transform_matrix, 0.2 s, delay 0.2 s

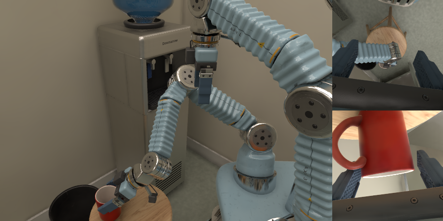R 602 -1 534, 75 -3 -66, 4 100 0, 94. L 310 -39 912, 0 0 -100, 0 100 0, 94. Camera 398 549 1187, 1 -87 -50, -100 -1 0
right matrix: -0.657 0.038 0.753 0.602 0.024 0.999 -0.029 -0.001 -0.754 -0.001 -0.657 0.534; gripper: 0.094
left matrix: -1.000 0.000 -0.002 0.310 0.000 1.000 0.001 -0.039 0.002 0.001 -1.000 0.912; gripper: 0.094

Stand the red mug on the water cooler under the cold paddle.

right matrix: -0.656 0.037 0.754 0.603 0.024 0.999 -0.029 -0.001 -0.755 -0.001 -0.656 0.534; gripper: 0.054
left matrix: -1.000 -0.001 -0.001 0.310 -0.001 1.000 0.000 -0.039 0.001 0.000 -1.000 0.912
